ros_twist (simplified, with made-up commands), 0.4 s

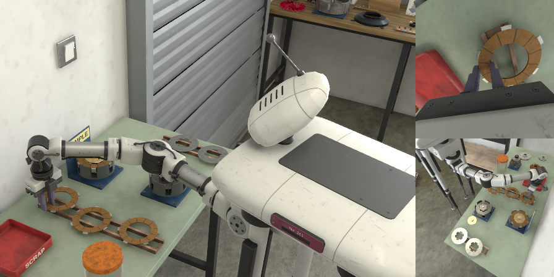R 843 288 52, -1 -1 -100, 11 -99 1, 23. Base. Camera -379 978 1202, 53 -65 -55, -75 -66 6

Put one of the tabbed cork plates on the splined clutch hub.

twist: {linear: {x: -0.108, y: -0.165, z: 0.087}, angular: {x: 0.00, y: 0.00, z: 0.09}}
gripper: {position: 0.000}
cmd_vel: {linear: {x: 0.000, y: 0.000}, angular: {z: 0.000}}
